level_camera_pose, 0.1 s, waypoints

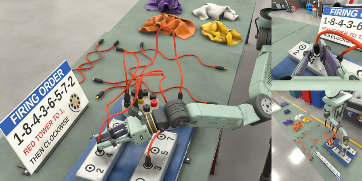R -100 794 871, -93 33 -16, -17 1 99, 16. Base. Camera 911, 0 57 82, 100 0 0
R475698468407533484483501599016 B500500500

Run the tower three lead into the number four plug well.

R474707467410540484483499598000 B500501500
